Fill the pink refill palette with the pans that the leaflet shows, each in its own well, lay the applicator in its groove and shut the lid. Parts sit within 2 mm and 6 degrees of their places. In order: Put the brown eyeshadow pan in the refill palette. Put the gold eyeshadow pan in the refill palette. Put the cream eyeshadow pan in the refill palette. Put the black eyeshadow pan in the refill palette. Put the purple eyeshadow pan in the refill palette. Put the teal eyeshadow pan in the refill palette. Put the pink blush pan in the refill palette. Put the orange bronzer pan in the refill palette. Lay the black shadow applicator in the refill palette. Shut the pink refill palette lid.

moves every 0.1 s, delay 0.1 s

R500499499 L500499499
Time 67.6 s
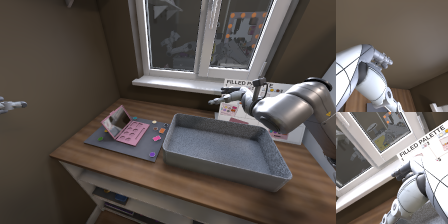C536 R555565364432536564568498574104t509490633i525612635m507613635r489613631e638596285 L392549322535523591593482469104t509510633i525388635m506387635r489387631e352592227 E498535

R500497499 L501497499
R501493499e500494500 L501493499e500493500
R501487499e500488499 L501487499e500488500
R501481498e500482499 L500481498e500482500
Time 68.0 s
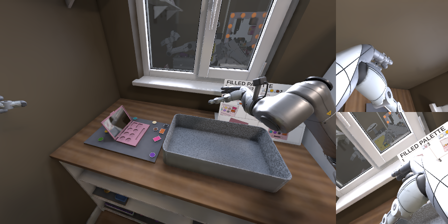C536 R555565364432536564568498574104t509490633i525612635m507613635r489613631e638596285 L392549322535523591593482469104t509510633i525388635m506387635r489387631e352591227 E498535

R500476498e500478502 L500476498e499476501
R500472499e499475504 L500472499e498473503
R501475500e499477502 L501474499e499475502
R501477499e500478500 L501477499e500477501
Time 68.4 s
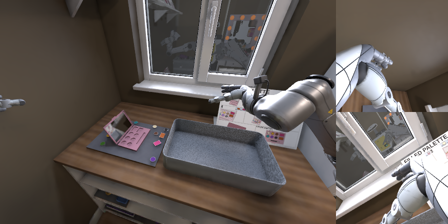C536 R555563364432536564568498574104t509490633i525612635m507613635r489613631e638595286 L392547322535523591593482469104t509510633i525388635m506387635r489387631e351590228 E498535

R501477498e500479500 L501478499e500478500
R500478498e500479500 L500477499e500478500
R500479499e500479500 L500478499e500479500
R500478499e500479500 L500478498e500479500
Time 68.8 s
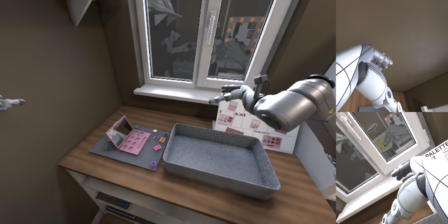C536 R555563364432536564568498574104t509490633i525612635m507613635r489613631e638595286 L392547322535523591593482469104t509510633i525388635m506387635r489387631e351590228 E498535

R501477499e499479501 L501477498e500478500
R501477499e499479501 L501477499e500477501
R501479499e500480500 L501479499e500479500
R500479499e500480500 L500479499e500480500
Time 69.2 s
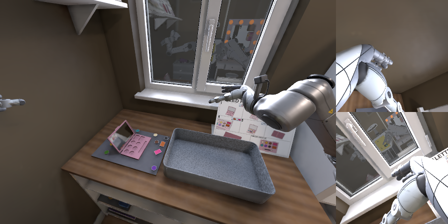C536 R555563364432536564568498574104t509490633i525612635m507613635r489613631e638595286 L392547322535523591593482469104t509510633i525388635m506387635r489387631e351590228 E498535

R500478499e500479500 L500478499e500479500
R500480499e500480499 L500480499e501481500
R501485499e500485497 L501485498e502486498
R501492498e500492497 L501491498e501492498
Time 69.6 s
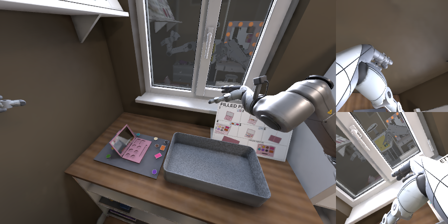C536 R555565364432536563568498574104t509490633i525612635m507613635r489613631e638596285 L392549322535523591593482469104t509510633i525388635m506387635r489387631e352591227 E498535

R501497498
hold
hold
hold
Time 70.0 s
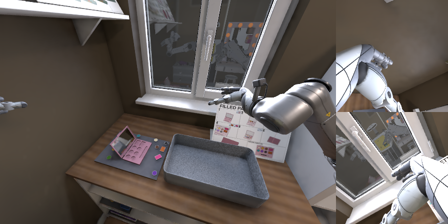C536 R555565364432536563568499574104t509490633i525612635m507613635r489613631e638596285 L392549322535523591593482469104t509510633i525388635m506387635r489387631e352592227 E498535

hold
B500500502
B500500509
B499499520
B499498531
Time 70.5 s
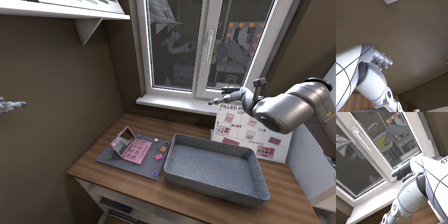C536 R555565363432536563568499574104t509490633i525612635m507613635r489613631e638596286 L392549321535523591593482469104t509510633i525388635m506387635r489387631e351592225 E497535

B499498540
B499497549
B498497558
B498497565
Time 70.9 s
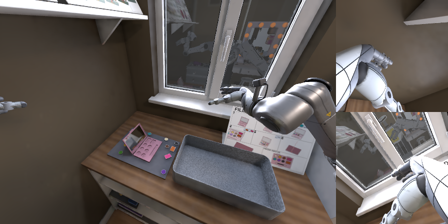C536 R555565363432536563568498574104t509490633i525612635m507613635r489613631e637596288 L392549321535523591593482469104t509510633i525388635m506387635r489387631e352592223 E498535

B498497571
B498496576
B498495579
R501499499 B498495581
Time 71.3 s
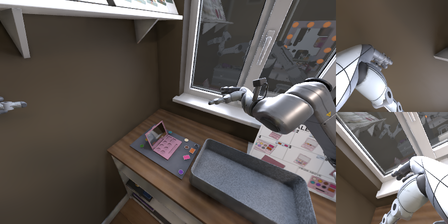C536 R555565363432536563568498574104t509490633i525612635m507613635r489613631e637596289 L392549321535523591593482469104t509510633i525388635m506387635r489387631e352592222 E498535

B498496582
B498496580
B498496578
B498496574
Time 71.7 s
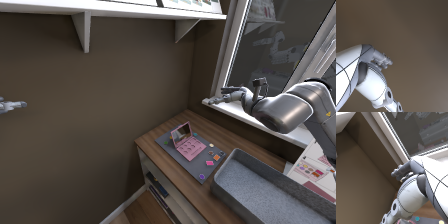C536 R555565364432536563568498574104t509490633i525612635m507613635r489613631e637596289 L392549321535523591593482469104t509510633i525388635m506387635r489387631e352592222 E498535

B498497569
B498497562
B498497555
B498498546
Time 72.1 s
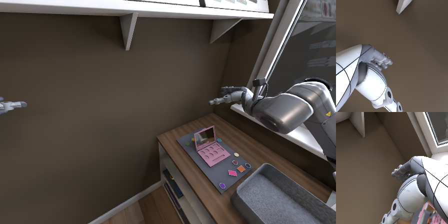C536 R555565364432536564568498574104t509490633i525612635m507613635r489613631e637596287 L392549321535523591593482469104t509510633i525388635m506387635r489387631e352592224 E498535

B499498537
B499498527
B500499516
hold
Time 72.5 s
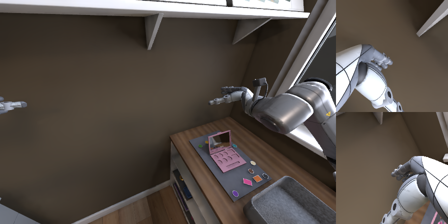C536 R555565364432536564568498574104t509490633i525612635m507613635r489613631e639596285 L392549322535523591593482469104t509510633i525388635m506387635r489387631e352592227 E498535

hold
hold
hold
hold
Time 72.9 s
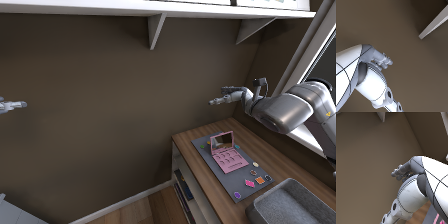C536 R555565364432536564568499574104t509490633i525612635m507613635r489613631e638596285 L392549321535523591593482469104t509510633i525388635m506387635r489387631e352592227 E498535

E488504
E462512
E428524
E398534
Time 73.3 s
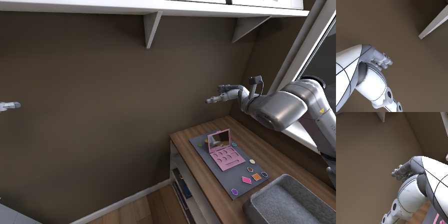C538 R538564369424536554558498582104t509490633i525612635m507613635r489613631e630595301 L381548307523523594596482481104t509510633i525388635m506387635r489387631e353591208 E490537

E381539
E383538
E403531
E437520
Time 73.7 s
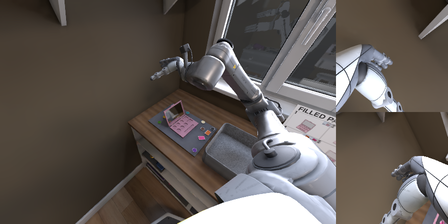C546 R475561371408536518518498598104t509490633i525612635m507613635r489613631e587592349 L359545249481523595596482523104t509510633i525388635m506387635r489387631e375587147 E465545

hold
hold
hold
hold
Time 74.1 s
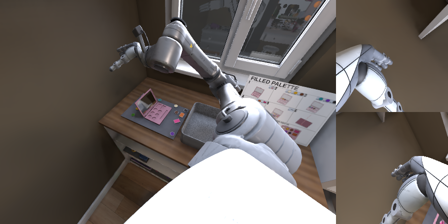C549 R453560365407536503503498600104t509490633i525612635m507613635r489613631e567591361 L358544226466523591591482538104t509510633i525388635m506387635r489387631e389586128 E456548

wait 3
Ri499500500m500495500r500499500
Ri496500500m499469495r499481501
Ri494500500m499443473r499449488
Ri493500499m500447455r500435456
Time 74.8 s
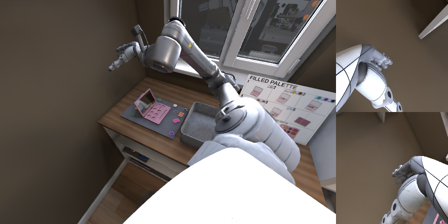C549 R452560365407536503502499600088t509490633i521612635m506576627r488587631e567591361 L358544226466523591591482538104t509510633i525388635m506387635r489387631e389586128 E456548

Ri497500500m500472455r501456447
Ri497502499m501492478r502485461
Ri499503499m501498492
Rm500499495r501500493
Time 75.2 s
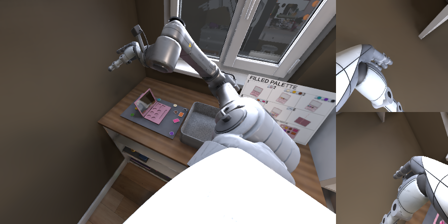C549 R452560365407536503502499600073t509490633i516611635m506548585r489543576e567591361 L358544226466523591591482538104t509510633i525388635m506387635r489387631e389586128 E456548

Rt501503501i500499501r500501495
R503501502500499499500t501507501i500494501m500500498
R506504504499499497500t502510501i500491501
R511510508499498495500t502510500i500491500
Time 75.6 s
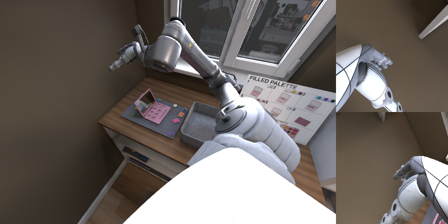C549 R453561366408538502501499600062t510497634i517605636m506547580r489544571e569591361 L358544226466523591591482538104t509510633i525388635m506387635r489387631e389586128 E456548

R516516512498497492500t502509500i500491500
R523523514497496488500t502509497i500490497
R530528514497497485500t502509494i499490494
R534533511497497483500t502510491i499490491e535487487
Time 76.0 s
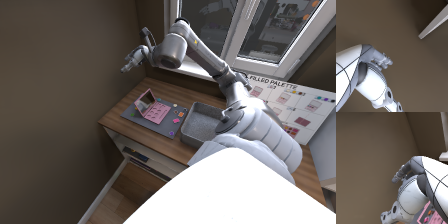C549 R462571371415553496497503600042t512510631i516590632m507547580r489544571e582586357 L358544226466523591591482538104t509510633i525388635m506387635r489387631e389586128 E456548

R534534508497498483500t502509491i500491491
R535535506497499483500t502510494i501491494
R535535504497500483500t502509497i502491498
R535535502497500483500i501495500
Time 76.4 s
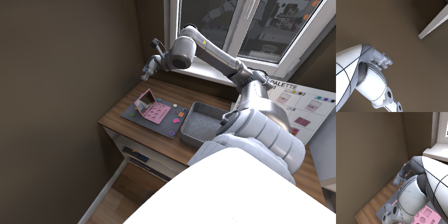C549 R477587374430571492496508600024t515523622i517578624m507547580r489544571e595580351 L358544226466523591591482538104t509510633i525388635m506387635r489387631e389586128 E456548

R535535501497501483500t501504500i501495500
R536536501497501483500t501503500i500497500e518488489
R535536500497501483500t500497501i500499500e514488491
R534535499497500483500t500501499i501494498m500500499r500500499e513489492
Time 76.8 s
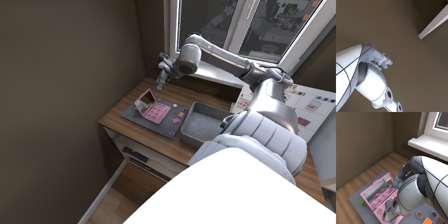C549 R495605375452587488500513599019t515525623i518574624m507547580r489544571e604575345 L357544226466523591591482538104t509510633i525388635m506387635r489387631e389586128 E456548

R533533499498500483500t500501500i500499500m500499500r499500500
R529529499498500486500i500499500m500499500r499500500
R523523499498501488500t500507499i500496499m500500498r500500498
R516516499499501492500t500502500i499501500m500501500r501500500
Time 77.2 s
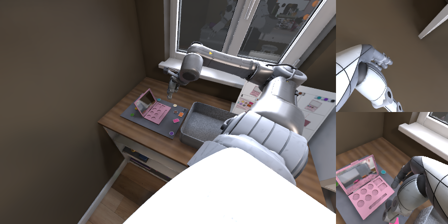C549 R506617374468594486503516599014t516528622i518570623m507546579r489544571e607571343 L357544226466523591591482538104t509510633i525388635m506387635r489387631e389586128 E456548

R510509500500500495500
R506504500
hold
hold
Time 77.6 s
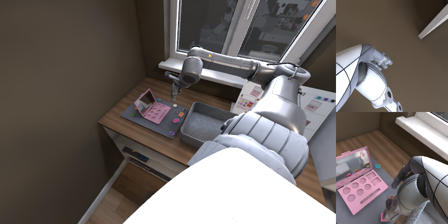C549 R508619375472595486504516599015t516529622i518573623m507547580r490544571e608570342 L357544226466523591591482538104t509510633i525388635m506387635r489387631e389586128 E456548

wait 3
R500499498
hold
R501499499
hold
hold
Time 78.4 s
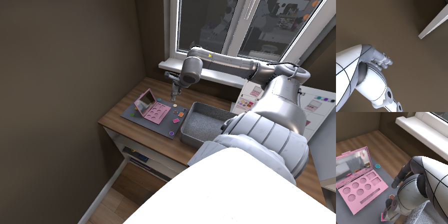C549 R508619374472595486504516599015t516529622i518573623m507547580r490544571e608570343 L357544226466523591591482538104t509510633i525388635m506387635r489387631e389586128 E456548

hold
Re499481503
Re498457506
Re495447506
R500498499e491450505
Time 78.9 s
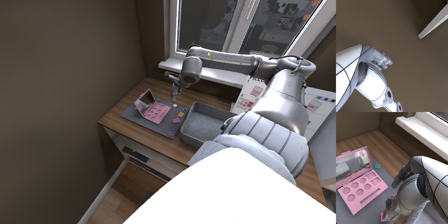C549 R508618374473595486504516599015t516529622i518573623m507547580r490544571e607554344 L358542226466523591591482538104t509510633i525388635m506387635r489387631e388585128 E456548

Re492456503
R501500499499500500500e491466503
Re490473503
Re492480502
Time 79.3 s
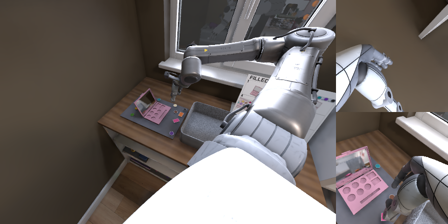C549 R508619374473595485504516599015t516529622i518573623m507547580r490544571e603540346 L357544226466523591591482538104t509510633i525388635m506387635r489387631e389586128 E456548

Re494485501
hold
Re496490501
hold
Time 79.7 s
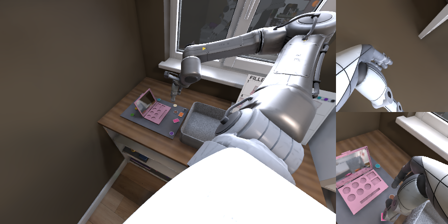C549 R508619374473595485504517599015t516529622i518573623m507547580r490544571e601535346 L358544226466523591591482538104t509510633i525388635m506387635r489387631e389586128 E456548

R501498499e498492500
Re498493500
hold
Re495495502
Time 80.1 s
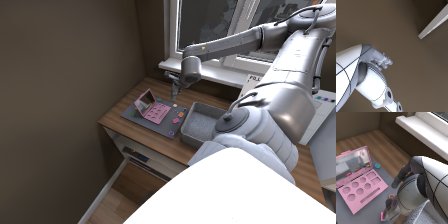C549 R508619374472595485504516599015t516529622i518573623m507547580r490544571e601532346 L358544226466523591591482538104t509510633i525388635m506387635r489387631e389586128 E456548

hold
hold
Re497496501
hold
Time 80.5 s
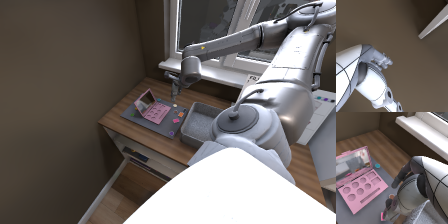C549 R509619374473595485504517599015t516529622i518573623m507547580r490544571e599530346 L358544226466523591591482538104t509510633i525388635m506387635r489387631e389586128 E456548

Re496495501
R501500499
Re496495501
hold
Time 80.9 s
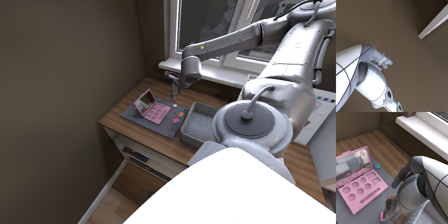C549 R509619374473595485504517599015t516529622i518573623m507547580r490544571e598528346 L358544226466523591591482538104t509510633i525388635m506387635r489387631e389586128 E456548

hold
Re497497501
hold
hold
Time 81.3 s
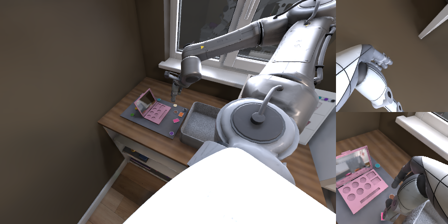C549 R508619374472595485504517599015t516529622i518573623m507547580r490544571e598526346 L358544226466523591591482538104t509510633i525388635m506387635r489387631e389586128 E456548

hold
hold
R502500500501501500500
R504502502501503500500
R506512505502507500500
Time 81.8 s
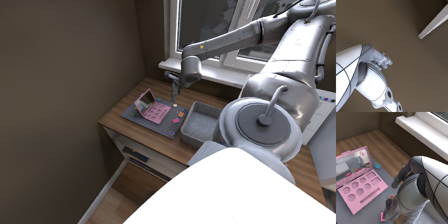C549 R509619375472595486505516599015t516529622i518573623m507547580r490544571e598526346 L358544226466523591591482538104t509510633i525388635m506387635r489387631e389586128 E456548

R509525508504510499500
R512538512505513499500
R514545514506515499500
R515549515507516498500
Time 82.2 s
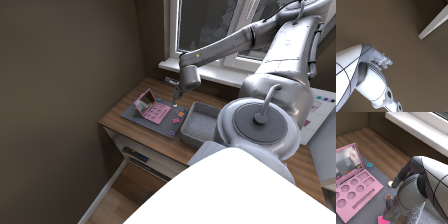C549 R513632379472596495521511597015t516529622i518573623m507547580r490544571e590530354 L357544226466523591591482538104t509510633i525388635m506387635r489387631e389586128 E456548

R515548514507517498500e463524527
R511543511506515499500e464525524
R507535509505511499500
R504524505503507499500
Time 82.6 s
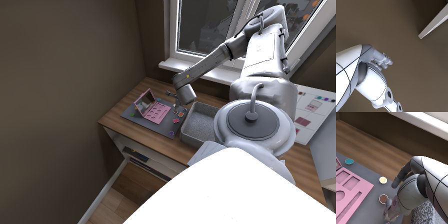C549 R518651385474596509541503591015t516529622i518573623m507547580r490544571e577540363 L358544226466523591591482538104t509510633i525388635m506387635r489387631e389586128 E456548

R502515503502504499500
R501506501
hold
R500499499
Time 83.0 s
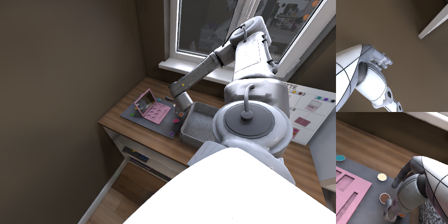C549 R519657387475596513546500589015t516529622i518573623m507547580r490544571e574543364 L358544226466523591591482538104t509510633i525388635m506387635r489387631e389586128 E456548

hold
R500500499
R500503500
R499506500
